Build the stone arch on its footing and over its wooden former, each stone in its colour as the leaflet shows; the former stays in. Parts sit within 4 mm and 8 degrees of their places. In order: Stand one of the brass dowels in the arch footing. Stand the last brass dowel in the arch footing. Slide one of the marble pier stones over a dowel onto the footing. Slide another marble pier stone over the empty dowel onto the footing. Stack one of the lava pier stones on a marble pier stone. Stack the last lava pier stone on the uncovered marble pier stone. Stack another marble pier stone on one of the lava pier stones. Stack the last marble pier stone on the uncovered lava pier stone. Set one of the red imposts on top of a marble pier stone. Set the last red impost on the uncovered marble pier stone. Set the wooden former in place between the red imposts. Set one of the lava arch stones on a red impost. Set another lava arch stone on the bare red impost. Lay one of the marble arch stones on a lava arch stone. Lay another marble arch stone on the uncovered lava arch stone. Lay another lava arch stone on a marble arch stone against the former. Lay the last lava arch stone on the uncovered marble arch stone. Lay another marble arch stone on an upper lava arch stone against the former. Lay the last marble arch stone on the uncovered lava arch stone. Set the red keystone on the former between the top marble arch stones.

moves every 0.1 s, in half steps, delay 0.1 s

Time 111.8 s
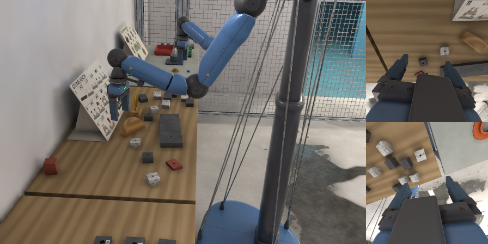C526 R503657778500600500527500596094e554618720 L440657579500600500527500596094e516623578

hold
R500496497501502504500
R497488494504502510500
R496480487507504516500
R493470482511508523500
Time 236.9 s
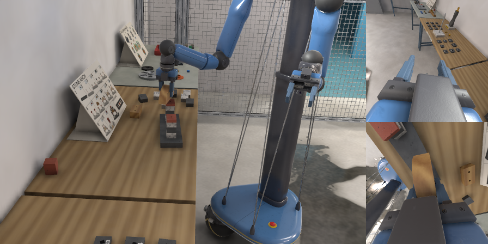C526 R484664652499600500402499521040e550629692 L597614522460538416410500543062e650634632

R522500441501466499500
R515498462500478500500
R507498482499490499500
hold
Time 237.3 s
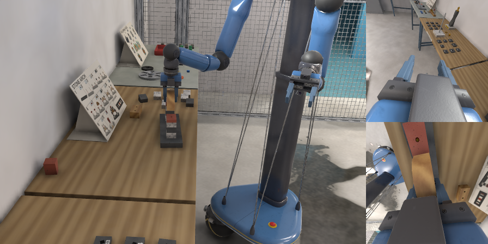C526 R489664638500600500400500494040e549627687 L597614521460538416410500543062e650634632

hold
hold
hold
hold
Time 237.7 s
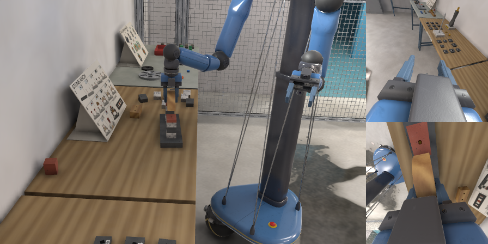C526 R489664638501600500400501493040e549627687 L597614521460538416410500543062e650634632

R501510501
R501520501499500501500
R500520500
R500516500500500500516
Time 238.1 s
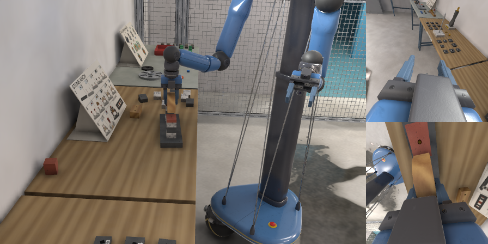C526 R490667638500600499400500493040e549627687 L597614521460538416410500543062e650634632

R500508500
hold
R500500500
hold
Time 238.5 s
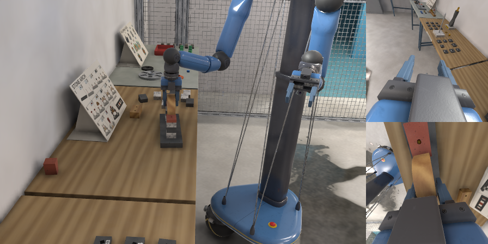C526 R489669638500600500400500493054e550628687 L597614521460538416410500543062e650634632

hold
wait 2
R500482500
R500462500499500501500
R499444504493504510500
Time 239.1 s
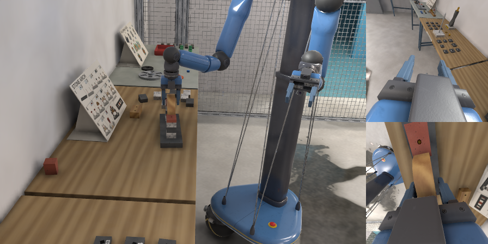C526 R489666638500600499400500493056e549627687 L597614521460538416410500543062e650634632

R496432510487510516500
R493426524483520520500
R492430542480532520506
R489452565482548513500
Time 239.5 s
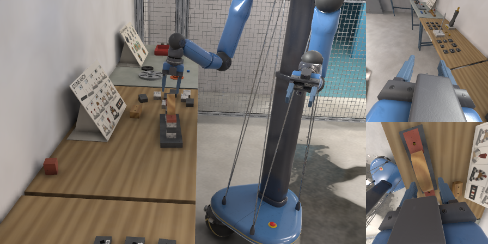C526 R488651641487599490401487506056e552629690 L597614521460538416410500543062e650634632

R488476583486560506500
R488500592490564499500
R489518593493566493500
R489528593494566489500
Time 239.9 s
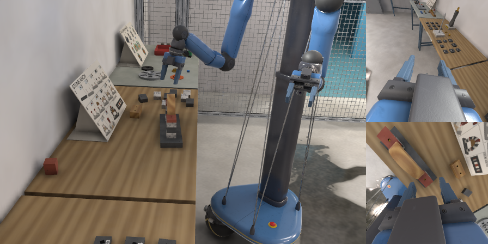C526 R486647660479597488414487550062e558632698 L597614522460538416410500543062e650634632

R486534591497566486500
R482538586499564484500
R476538584500564486500
R472538579501562484500
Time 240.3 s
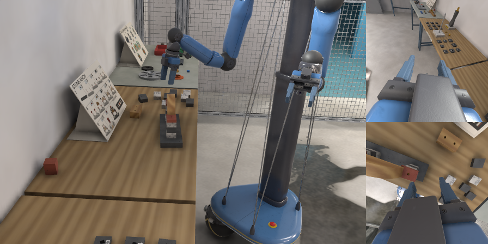C526 R482655680485599494448497585062e560632703 L597614521460538416410500543062e650634632

R471538575500562483500
R468538572501560482500
R465540569503560483500
R458542571501564490500
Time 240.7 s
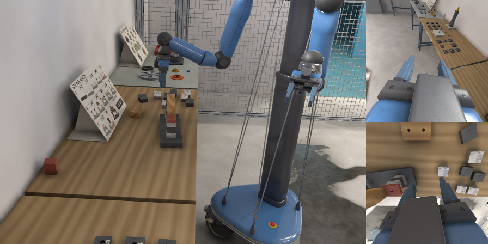C526 R475664696497600499493501600062e553631705 L597614521460538416410500543062e650634632

R452544574500566497500
R449546577500568500500
R445546575501570501500
R441548574501568501500
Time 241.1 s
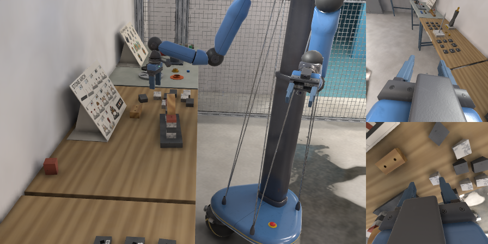C526 R464674713501600499543500590062e544628709 L597614521460538416410500543062e650634632

R441548571500568503500
R442546567500564503500
R446540560501558501500
R459530547501544501500
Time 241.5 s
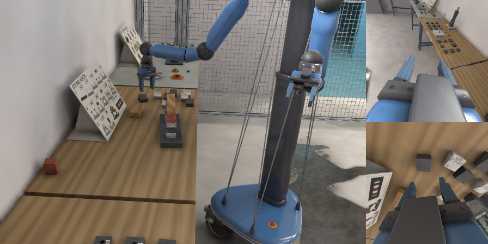C526 R452685728500600499582500558062e532623715 L597614521460538416410500543062e650634632

R473520530501530501500
R487508513500514503500
R494500503
hold
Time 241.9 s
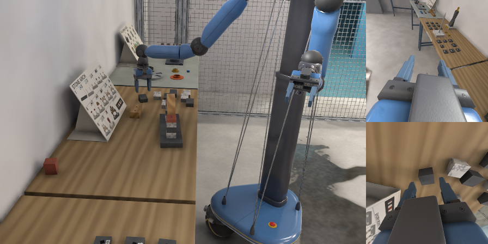C526 R447689734500600499591500541062e524617719 L597614522460538416410500543062e650634632

hold
hold
hold
R500512500
R500524500501500499500
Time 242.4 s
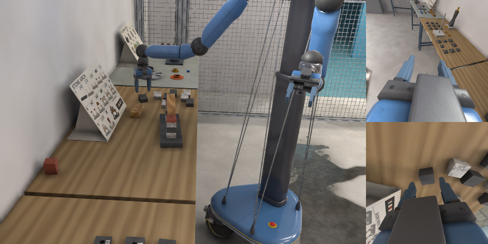C526 R446689734499600500591501541062e524617719 L597614521460538416410500543062e650634632

R500536500
R500542500500502500500
R500538500
R499528501500500500500
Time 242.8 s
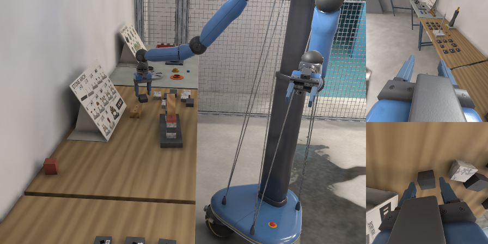C526 R447696734500600500591500541062e522616719 L597614521460538416410500543062e650634632

R499514501
hold
hold
R501498499500500500473
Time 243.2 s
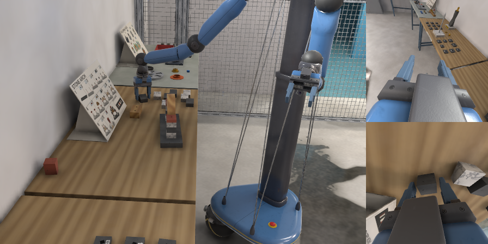C526 R446700734500600500591500541062e520614719 L597614522460538416410500543062e650634632

hold
R500500500
hold
hold
R500500500
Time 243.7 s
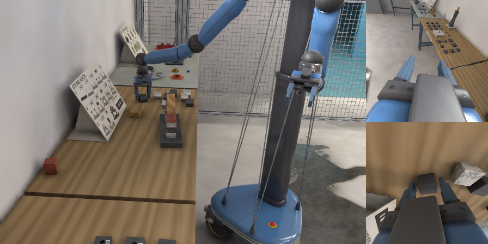C526 R446700734500600500591500541062e520614719 L597614521460538416410500543062e650634632

hold
hold
hold
hold
R503482497500498500500
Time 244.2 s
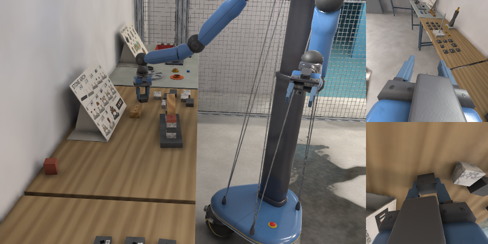C526 R446700734500600500591500541043e520614719 L597614521460538416410500543062e650634632

R504464490500494500500
R511452466500478500500
R521444439500462500500
R528438424500452500500
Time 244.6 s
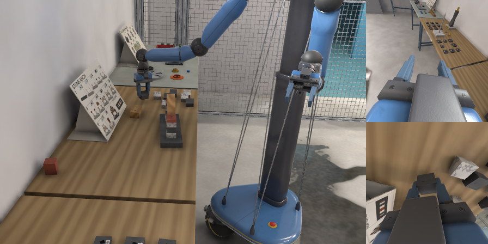C526 R448692728500600500586500551043e525618717 L597614522460538416410500543062e650634632

R531436418499446499500
R532438414499444499500
R531440412499444499500
R531442412501442499500
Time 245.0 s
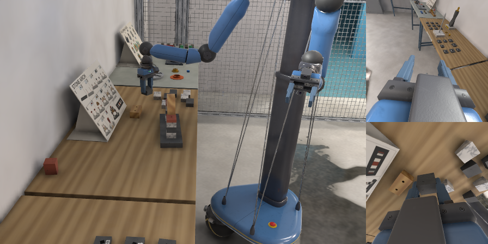C526 R455679710500600500559500581043e534624710 L597614521460538416410500543062e650634632

R531442412500442500500
R532444411499442499500
R531444409499442499500
R531448409499440504500
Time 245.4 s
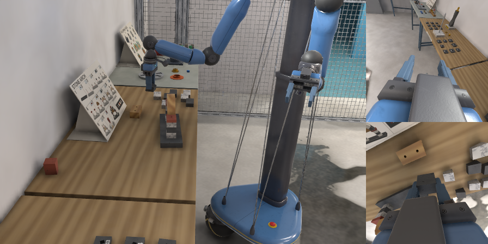C526 R462666691500600500518500598043e539626704 L597614521460538416410500543062e650634632

R529450408497440508500
R529452405497440511500
R531454404497440517500
R532458402497438517500
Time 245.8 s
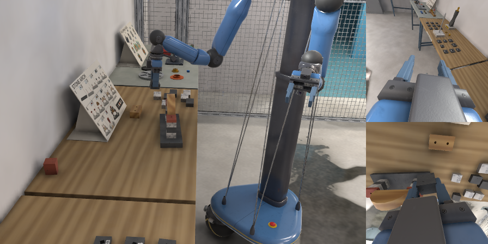C526 R469655670493600498473500596043e542627697 L597614521460538416410500543062e650634632

R532462402497438514500
R532466399499436510500
R534472398500436508500
R536478398503436508500
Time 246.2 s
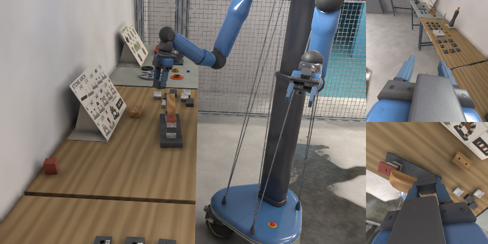C526 R476648648485598491431496572043e545627691 L597614521460538416410500543062e650634632

R536482398506436506500
R538492399508436500500
R538504402510436496500
R536522415514442489500
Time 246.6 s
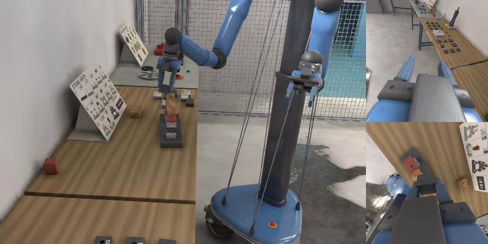C526 R484645626488599490405492530043e544624681 L597614521460538416410500543062e650634632

R532538431517452486500
R524554450514466489500
R515564467508476491500
R508558486504488496500
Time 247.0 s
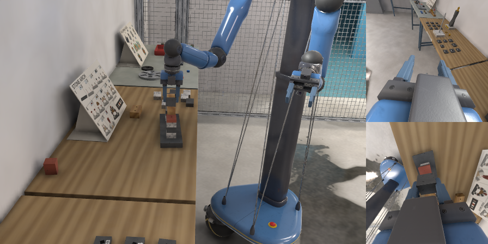C526 R491656612499600499400499497043e542619671 L597614521460538416410500543062e650634632

R503542497501496499500
R501522501
hold
hold
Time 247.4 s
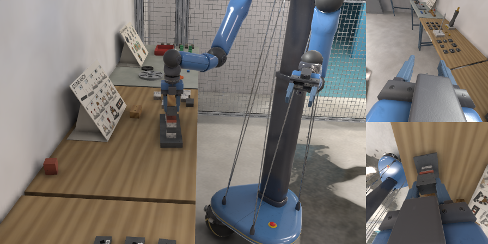C526 R491663610501600500400501493043e542618670 L597614521460538416410500543062e650634632

R500498500
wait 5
R501498501
hold
hold
hold
R500506508
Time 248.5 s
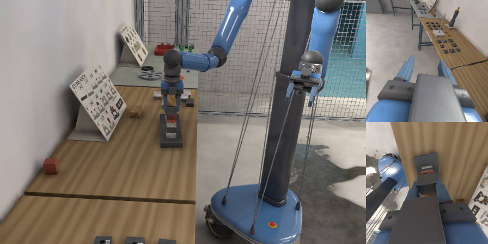C526 R491663611501600500400501493043e542618670 L597614521460538416410500543062e650634632

R500514517499500501500
R499518521
R499518518
R500514511
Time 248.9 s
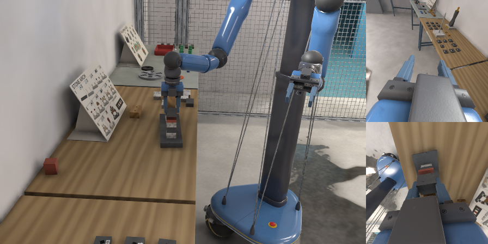C526 R491667614500600500400500493043e544620673 L597614521460538416410500543062e650634632

R501512504500500500519
R500506500
R500502500
hold
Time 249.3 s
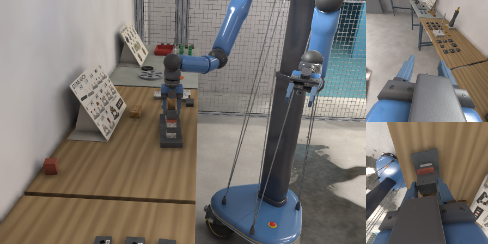C526 R491669615500600500400500493059e544621674 L597614521460538416410500543062e650634632

hold
hold
R501486501
R500470500
R499454499499500501500
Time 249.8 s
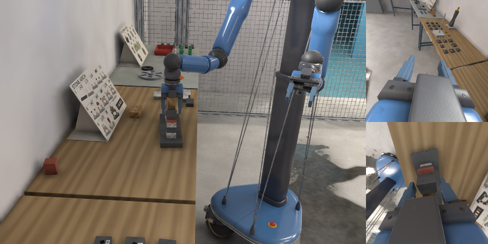C526 R491668615500600500400500493062e544621674 L597614521460538416410500543062e650634632

R500440500497500503500
R500434500494502506500
R499436499493502507500
R499450499493500507500
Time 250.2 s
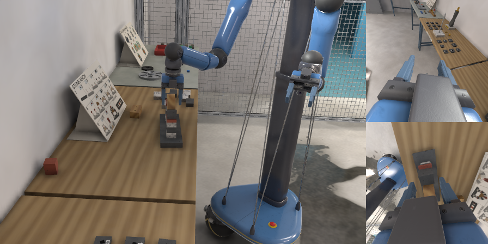C526 R491656615497600497400497494062e544621673 L597614521460538416410500543062e650634632

R499466499494500506500
R500484500
hold
hold
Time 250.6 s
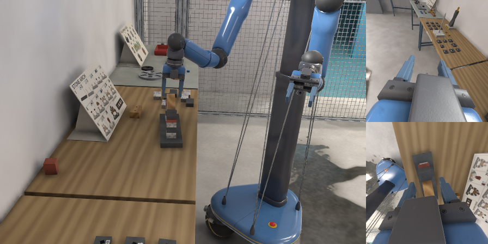C526 R491648615493600493400493494062e544621673 L597614521460538416410500543062e650634632

hold
hold
R500498500 B497499495
B489495482
B478490465
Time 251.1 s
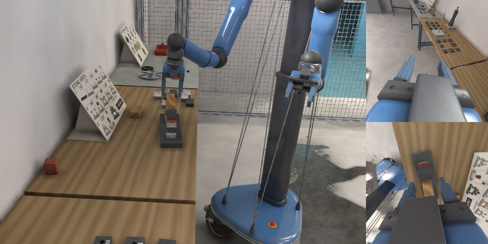C526 R490648617493600493400493495062e544621674 L595614522459538417410500544062e650634632

R501496510497500500500 B470487451
B465486443
B465485443
R504498501 B469487450
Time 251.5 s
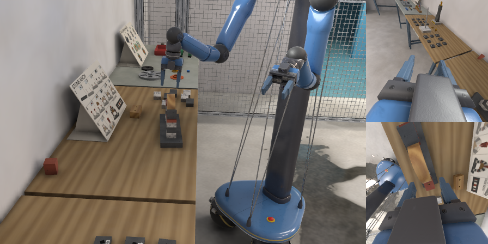C526 R488648652493600494401493511062e549621697 L577614543447538424418500557062e648634641

B478491463
B489496481
hold
hold
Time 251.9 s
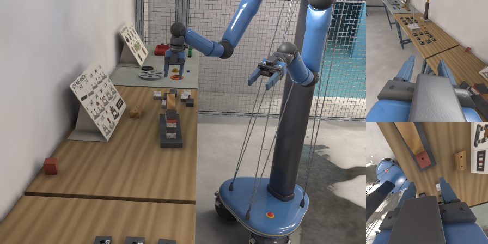C526 R491647674491599493402493520062e557621716 L570613557440537429423500564062e648634649

hold
hold
hold
hold
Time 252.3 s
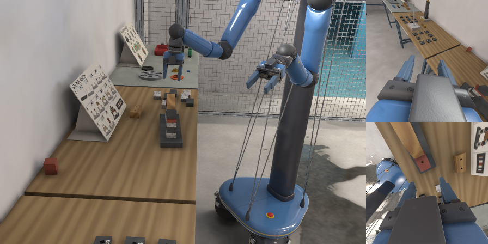C526 R489648672492600494402493520062e556621716 L568614555440538429424500564062e648634649

hold
hold
hold
R503510508
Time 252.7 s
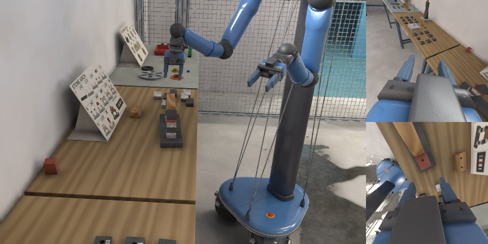C526 R490648672492599494402493520062e556621716 L569614555440538429423500564062e648634649

R511518525500498500500
R523530542500496500500
R530540555503496497500
R533550564504494496500
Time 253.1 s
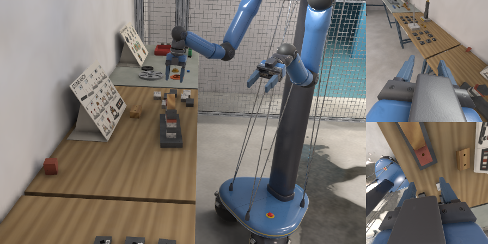C526 R493653679492600494402493518062e560624719 L569614555440538429424500564062e648634649

R534556568503494497500
R536560569503494497500
R536560569503494497500
R536558572503494497500
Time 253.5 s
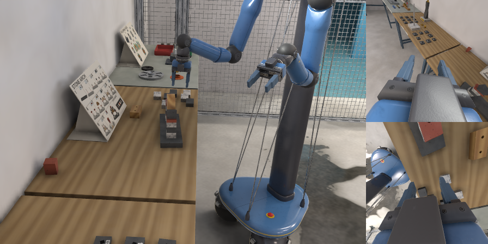C526 R501666694495600496401496513062e571629729 L569614555440538429424500564062e648634649

R537556573504494496500
R538556572504494496500
R536558569503494497500
R533554564503494497500
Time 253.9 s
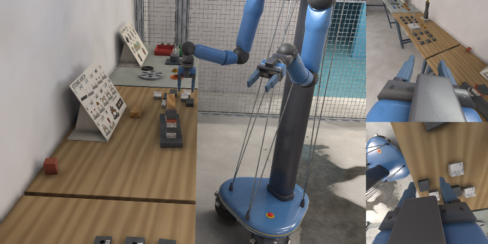C526 R509679710498600498400498508062e583633737 L569614555440538429424500564062e648634649

R530546558503496497500
R521536544503498497500
R516524530501498499500
R509510514
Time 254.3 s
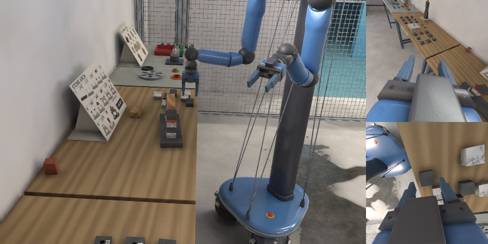C526 R514688721500600500400500505062e591634740 L569614555440538429424500564062e648634649

R501502504
hold
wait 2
R500510500
R499524501
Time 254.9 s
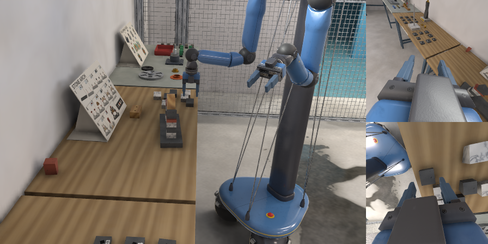C526 R515689722500600500400500505062e593634741 L569614555440538429424500564062e648634649

R499536501500498500500
R497542500
R499538501
R500528500
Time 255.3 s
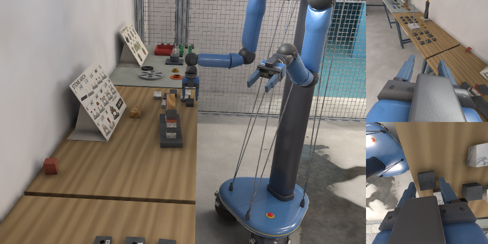C526 R515696722500600500400500504062e592634741 L569614555440538429424500564062e648634649

R500514500
R500504500
hold
R501500501500500500473
hold
